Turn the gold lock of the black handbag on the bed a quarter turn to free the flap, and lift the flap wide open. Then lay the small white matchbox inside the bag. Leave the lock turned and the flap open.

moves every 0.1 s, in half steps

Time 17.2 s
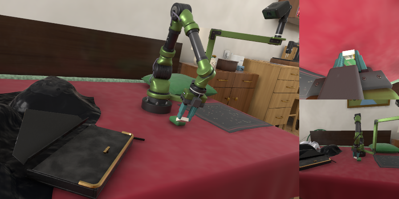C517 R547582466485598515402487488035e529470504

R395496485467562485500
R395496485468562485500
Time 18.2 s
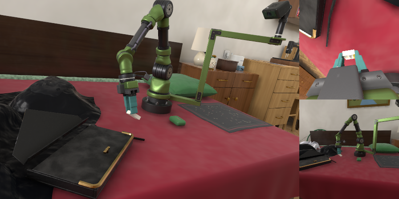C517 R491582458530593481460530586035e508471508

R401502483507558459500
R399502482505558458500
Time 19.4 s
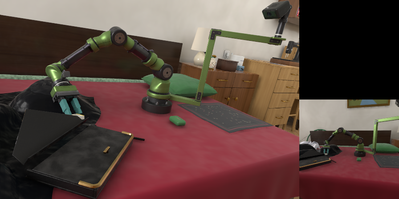C517 R437589445559562447566502575035e464509495

R486512491501506494500
R495504497
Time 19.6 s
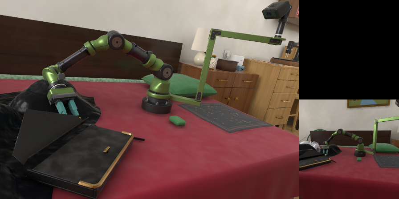C517 R435591444559560446567500574035e462512495

hold
R500500498
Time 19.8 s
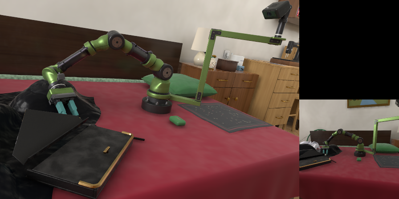C517 R435591443559560446568500574035e462512495

hold
hold
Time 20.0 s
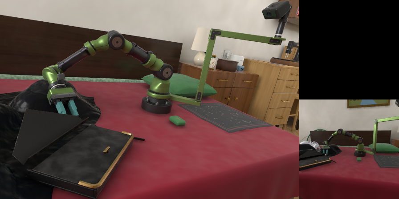C517 R435591443559560446568500574035e462512495

hold
R505506485500498500500
R509512469
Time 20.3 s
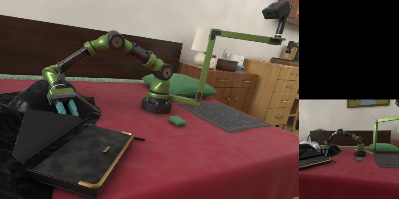C517 R436591442559560446567500574035e462512494

R515512460500496500500
R517510461500496500500
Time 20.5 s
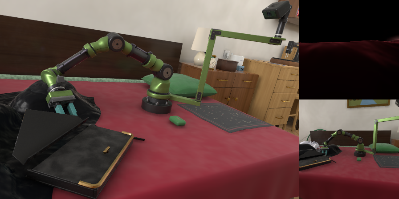C517 R437593438560560447566500575035e463514492

R521506462500496500500
R522504466500496500500
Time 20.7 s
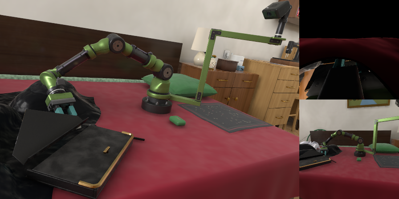C517 R439593434561560448565500576035e464515490

R522502472500496500500
R521502478500496500500
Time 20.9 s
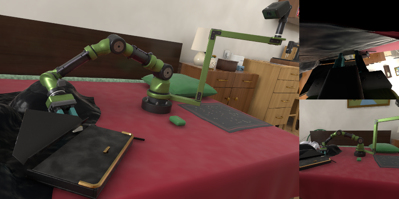C517 R442594430561560449564500577035e465516488

R520502482
R518500485500498500510
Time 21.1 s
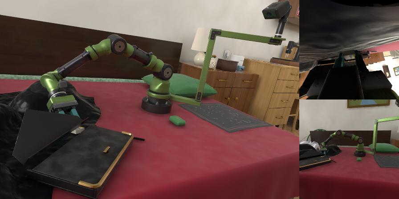C517 R444594428562560450563500578035e466516487

R512500492
hold
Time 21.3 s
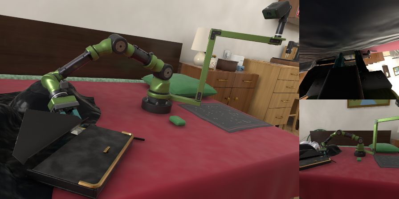C517 R445594427562560450562500578035e466515486

R500500500
hold
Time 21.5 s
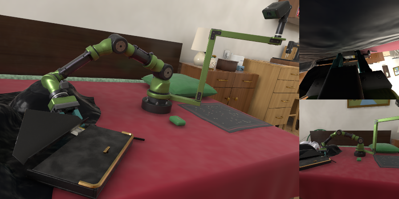C517 R445594427562560450562500578045e466515486

hold
R497500503
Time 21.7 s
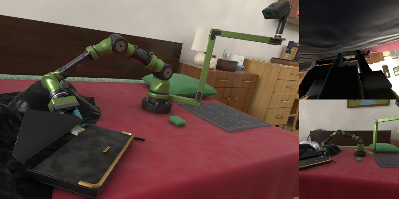C517 R445594427562560450562500578045e466515486

R487498514500502500500
R474496525498504500516
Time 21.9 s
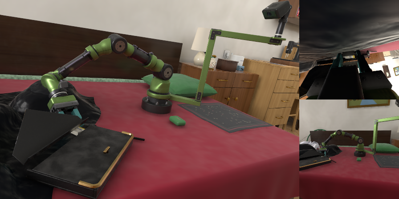C517 R443593429562560450563500578045e466515487

R469492538498504498500
R471490547499506496531
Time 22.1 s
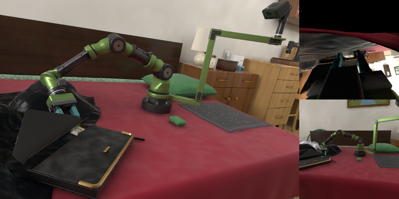C517 R440592434562559448564500576045e464515489

R476486544505510489500
R483484533512518480536
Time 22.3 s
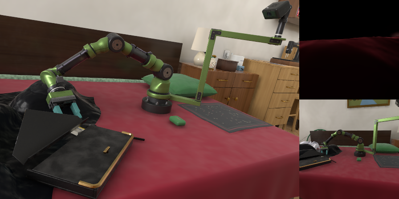C517 R438591438562557447568494573064e462515492

R493482513528530465500
R505480495544540450523
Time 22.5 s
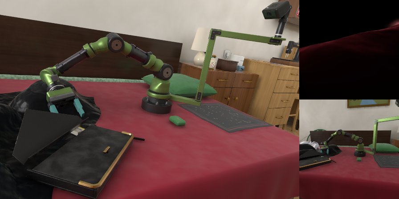C517 R437589439564555445575475562088e462515493

R510480484551546444500
R511478480553546444500
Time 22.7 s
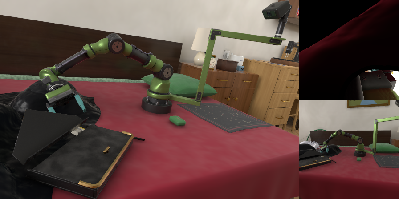C517 R438586437565552445575448541094e463515490

R511478480553546444500
R511480480551546446500
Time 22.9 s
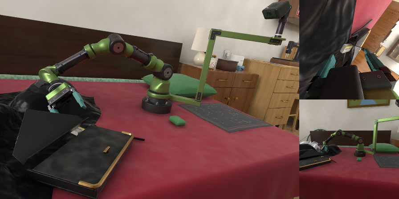C517 R439584435566549443567427515094e465516488

R511484480548544447500
R513488478541536454500
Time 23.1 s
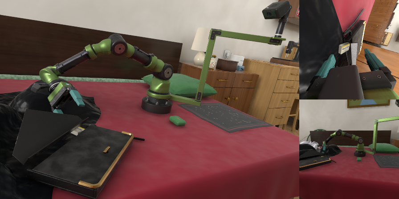C517 R441582433566546441552415492094e467516485

R520496476519514467500
R527502471498494479500
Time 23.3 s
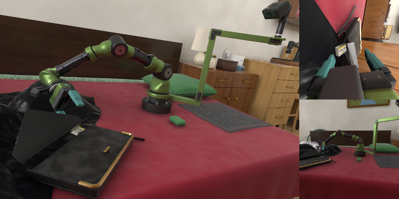C517 R443582430570542441542410487094e467517484

R529502471491490486500
R527498477490496488500
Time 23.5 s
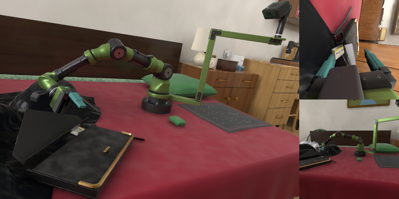C517 R446582427574536442538408491094e466521483

R530496484490498490500
R534494487492498492500
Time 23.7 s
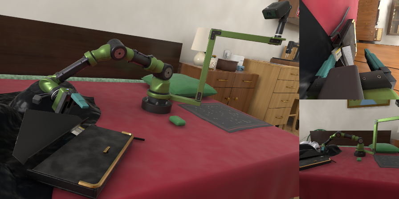C517 R450582425575531442535406495094e467521483

R533492489493500492500
R533492491495500495500
